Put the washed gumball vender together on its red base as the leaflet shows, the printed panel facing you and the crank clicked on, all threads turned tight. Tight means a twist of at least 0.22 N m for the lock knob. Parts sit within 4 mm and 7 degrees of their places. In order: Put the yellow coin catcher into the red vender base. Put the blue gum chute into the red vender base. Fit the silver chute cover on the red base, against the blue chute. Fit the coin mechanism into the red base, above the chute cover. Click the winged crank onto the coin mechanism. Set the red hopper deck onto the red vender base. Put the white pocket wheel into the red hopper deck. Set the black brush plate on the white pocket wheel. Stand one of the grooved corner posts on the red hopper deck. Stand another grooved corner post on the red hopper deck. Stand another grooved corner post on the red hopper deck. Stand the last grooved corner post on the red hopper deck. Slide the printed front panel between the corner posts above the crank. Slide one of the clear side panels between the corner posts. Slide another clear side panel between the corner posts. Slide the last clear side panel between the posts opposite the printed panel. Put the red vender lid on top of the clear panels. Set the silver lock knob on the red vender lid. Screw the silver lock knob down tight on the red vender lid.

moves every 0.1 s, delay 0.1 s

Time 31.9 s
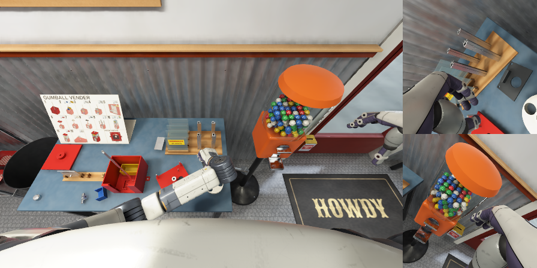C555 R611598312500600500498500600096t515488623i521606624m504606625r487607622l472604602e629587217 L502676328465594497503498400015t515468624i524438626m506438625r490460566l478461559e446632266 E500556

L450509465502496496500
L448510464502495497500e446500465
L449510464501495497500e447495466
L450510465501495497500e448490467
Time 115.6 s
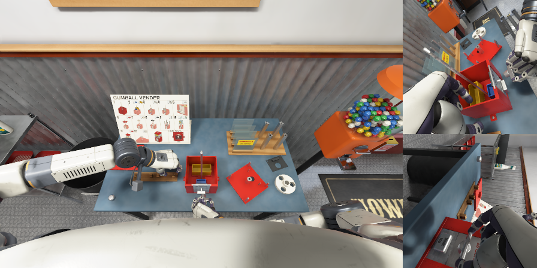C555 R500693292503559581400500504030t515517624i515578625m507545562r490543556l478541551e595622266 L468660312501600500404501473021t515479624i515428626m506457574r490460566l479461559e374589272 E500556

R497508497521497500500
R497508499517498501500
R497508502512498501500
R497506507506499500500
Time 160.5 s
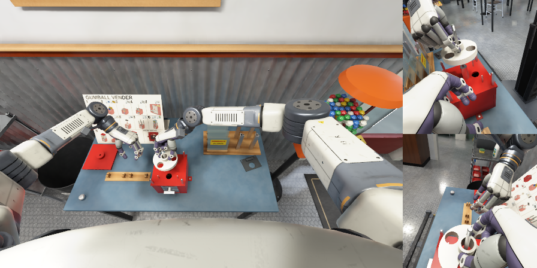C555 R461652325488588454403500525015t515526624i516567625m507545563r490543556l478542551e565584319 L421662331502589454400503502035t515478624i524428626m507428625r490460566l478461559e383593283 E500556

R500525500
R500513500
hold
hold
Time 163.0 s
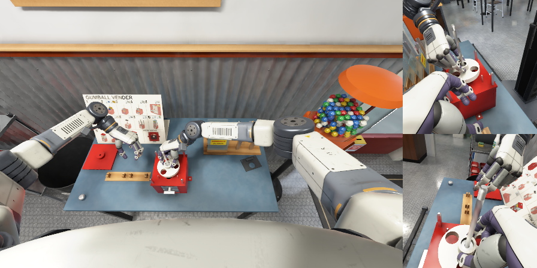C555 R461669325487589456404499527015t516526625i515567625m507545563r490543556l478542551e561595314 L421662331502589454400503502035t515478624i524428626m507428625r490460566l478461559e383593283 E500556

R500500500
hold
hold
hold
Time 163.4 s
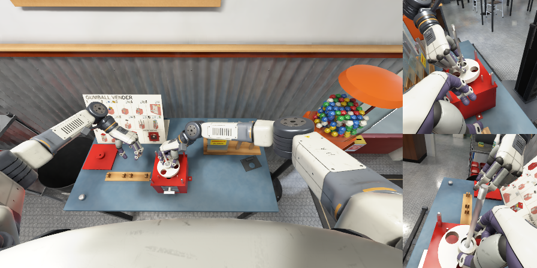C555 R461669325487589456404499527015t516526625i515567625m507545563r490543556l478542551e561595314 L421662331502589454400503502035t515478624i524428626m507428625r490460566l478461559e383593283 E500556

R500505500
R500510500
R500514499
R500513500
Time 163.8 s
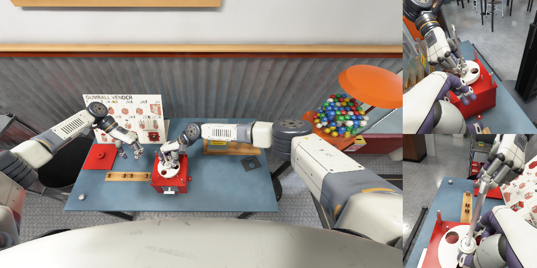C555 R461672325487589456404499527015t516526625i515567625m507545563r490543556l478542551e560596313 L421662331502589454400503502035t515478624i524428626m507428625r490460566l478461559e383593283 E500556

R500511500t500512497
R500508500
R500504500
hold
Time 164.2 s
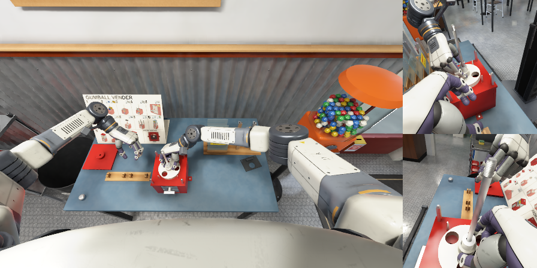C555 R461675325487589456404499527015t515526625i515567625m507545563r490543556l478542551e558599311 L421662331502589454400503502035t515478624i524428626m507428625r490460566l478461559e383593283 E500556

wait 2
Rt500506499i501494499
Rt501500500i500499500
Rt500498500i500502500
Rt500496500i500504500
Rt500491500i500509500m500499503r500499502l500499501
Rt500493500m500499506r500497503l501497503
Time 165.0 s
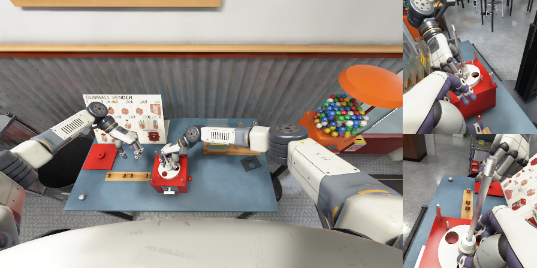C555 R461676325487589456404499527020t515523625i515571626m507545563r490543556l478542551e558599311 L421662331502589454400503502035t515478624i524428626m507428625r490460566l478461559e383593283 E500556

Ri500504500r500498506l500499504
Rt500499500m500500506r500499504l500499503
Rm500500505l500501504
Rm500499505r500500502l501499504
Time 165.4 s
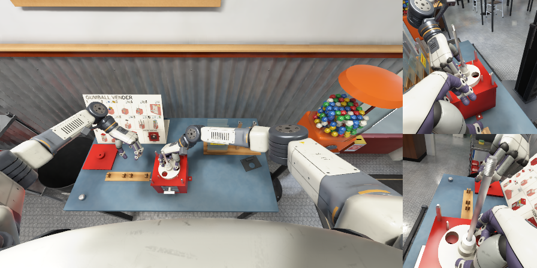C555 R461676325487589456404499527029t515517625i515576626m507544570r490540561l478540555e558599311 L421662331502589454400503502035t515478624i524428626m507428625r490460566l478461559e383593283 E500556

Rl501499504
Rr500500502
Rr500500502
Rr500500502
Rr500500502
L501499499
R501495503e502495503 L505494492
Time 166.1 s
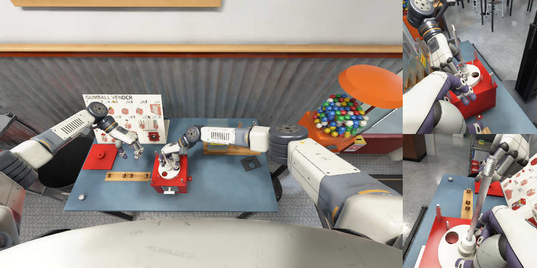C555 R461676325487589456404499527028t515517625i515576626m507543574r490540565l479539559e558599311 L421662331502589454400503502035t515478624i524428626m507428625r490460566l478461559e383593283 E500556

R502489506e504491505 L510486483
R504480510e507486508 L516476472
R507475510e511484509 L522468463
R515472509e520483508 L525465458
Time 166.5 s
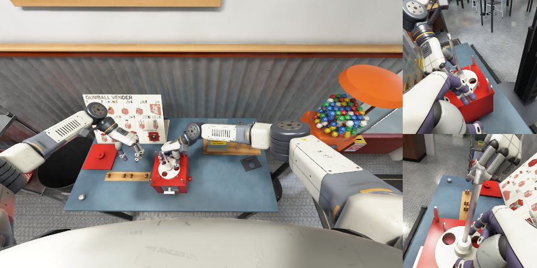C556 R462673326487589456404499527028t515517625i515576626m507543574r490540566l479539560e559596313 L424659326502589454400503502035t515478624i524428626m507428625r490460566l478461559e378591278 E500556

R524473506e529483505 L527464456
R535475502e539482502 L526464457
R541476496e544481500 L526465458
R538480486e543483497 L521471465
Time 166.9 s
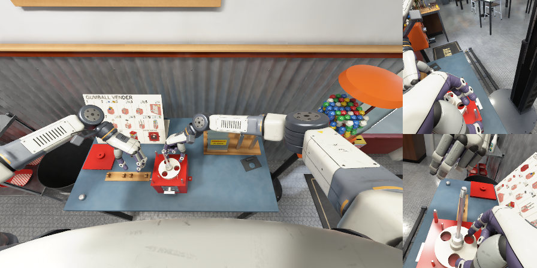C555 R470662330487589456404499527028t515517625i515576626m507543574r490540566l479539560e570590316 L435644309501589455400503503035t515478624i524428626m507428625r490460566l478461559e370583268 E500556

R529483476e538484495 L516478474
R518488462499500500500e529484496 L508488486
R509492452
R502496447
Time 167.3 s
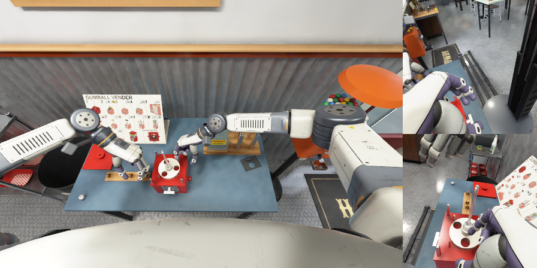C555 R482655322487589457404499527028t515517625i515576626m507543574r490540566l479539560e584583315 L441635298501589455400503503035t515478624i524428626m507428625r490460566l478461559e365578263 E500556

R499497448
R499498456e502490503
R499498467e500493503
R500499482e499496502
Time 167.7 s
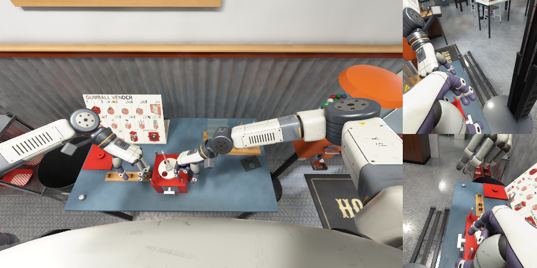C555 R483653302487589456404499527028t515517625i515576626m507543574r490540566l479539560e588578315 L441635298502589454400503502035t515478624i524428626m507428625r490460566l478461559e366578263 E500556

hold
hold
hold
hold
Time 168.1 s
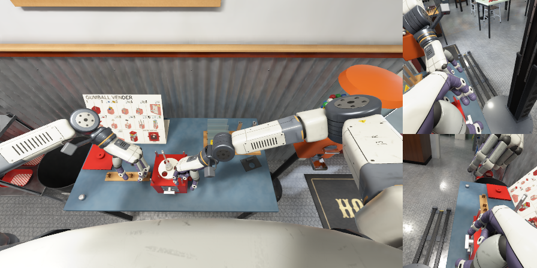C555 R483653298487589456404499527028t515517625i515576626m507543574r490540566l479539560e588577315 L441635298502589454400503502035t515478624i524428626m507428625r490460566l478461559e366578263 E500556

B500498500
B500491500
R500500500 B500480500
R502500500500500501500 B500468500
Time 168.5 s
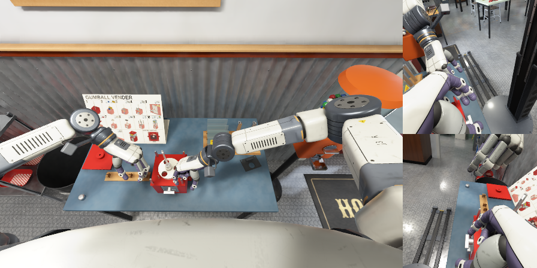C555 R483653298487589456404499527028t515517625i515576626m507543574r490540566l479539560e589577315 L441635298502589454400503502035t515478624i524428626m507428625r490460566l478461559e367578263 E500556

B500457500
B499449500
B499442500
B500436500
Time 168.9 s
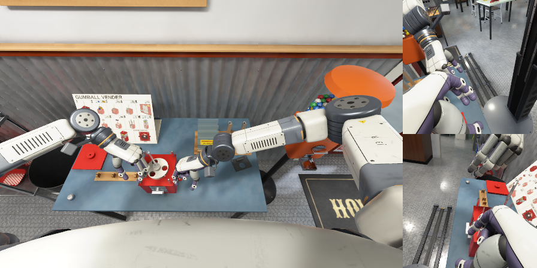C555 R483653298487589456404499527028t515517625i515576626m507543574r490540566l479539560e592577315 L442635298502589454400504502035t515478624i524428626m507428625r490460566l478461559e370578262 E500556

B500431501
B499429501
B499429500
B500429500
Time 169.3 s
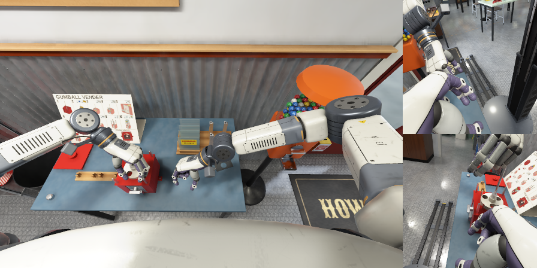C555 R483653298486589456404499527028t515517625i515576626m507543574r490540566l479539560e592578315 L441635298502589454400503502035t515478624i524428626m507428625r490460566l478461559e370578262 E500556

B500432500
B499437500
B499443500
R498500500 B500450500
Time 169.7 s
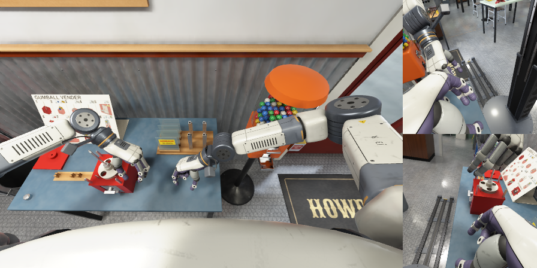C555 R482653298486589456404498527028t515517625i515576626m507543574r490540566l479539560e587578315 L441634298502589454400503502035t515478624i524428626m507428625r490460566l478461559e365578262 E500556

B500459500
B499469500
B499480500
hold
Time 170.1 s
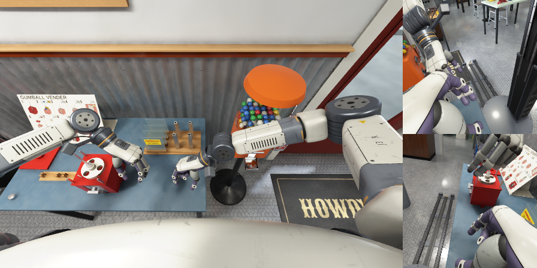C555 R482653298486588456404498527028t515517625i515576626m507543574r490540566l479539560e587578315 L441634298501589454400503502035t515478624i524428626m507428625r490460566l478461559e364578262 E500556

hold
hold
hold
hold
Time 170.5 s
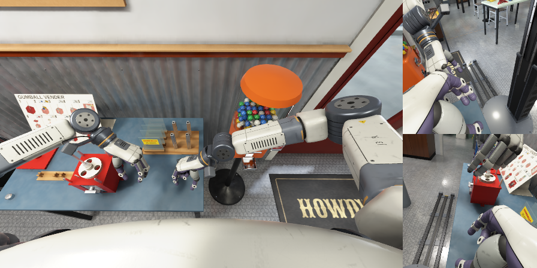C555 R483653298486589456404498527028t515517625i515576626m507543574r490540566l479539560e588578315 L441635298502589454400503502035t515478624i524428626m507428625r490460566l478461559e366578263 E500556

hold
hold
hold
hold
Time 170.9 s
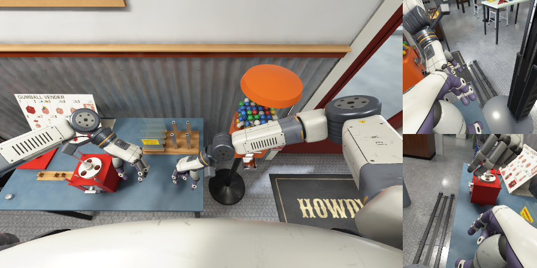C555 R483653298486589456404498527028t515517625i515576626m507543574r490540566l479539560e587578315 L441634298502589454400503502035t515478624i524428626m507428625r490460566l478461559e365578263 E500556

hold
Lt500503501i500496501m499503498
Lt500512502i498485502m498516488
Lt500524501i495476501m499524472
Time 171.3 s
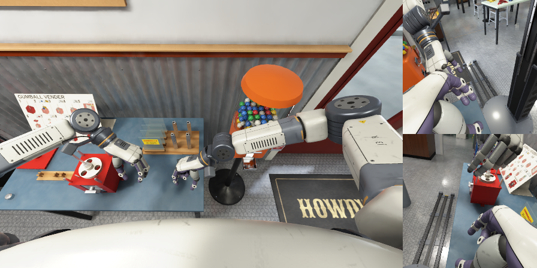C555 R483653298486589456404499527028t515517625i515576626m507543574r490540566l479539560e588577315 L441635298502589454400503502036t515479624i524427626m506429625r490460566l478461559e366578263 E500556

Lt500528498i494474497m500523457
Lt500522497i494482496m501510466
Lm501504482
Lm500501494
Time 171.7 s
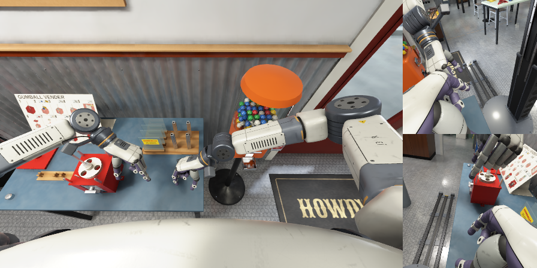C555 R483653298486589456404498527028t515517625i515576626m507543574r490540566l479539560e588577315 L441635298502589454400503502065t515508624i518400626m506456582r490460566l478461559e366578263 E500556

Li499498499m500501496
R500500499 L501501501t500496501i499505501
R500500493 L504507506501499500500t500484501i499512501
R500500485 L508516512503498500500i500512500
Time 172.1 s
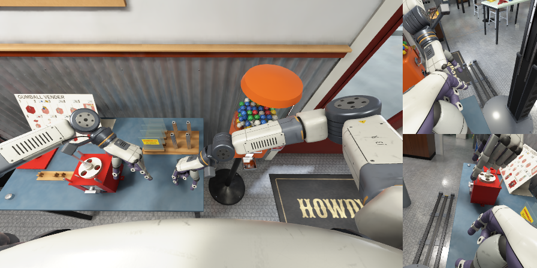C555 R483653298486589456404498527028t515517625i515576626m507543574r490540566l479539560e588578315 L441635298502589454400503502069t515511623i515398625m506457575r490460566l478461559e366579263 E500556

R500500475 L513528521504496501500t500488500i500508499
R500500468 L518537528506494501500
R500500469 L522543533507493501500i500501500
R500499475 L523545535508493501500t500493500i500506500m500500499
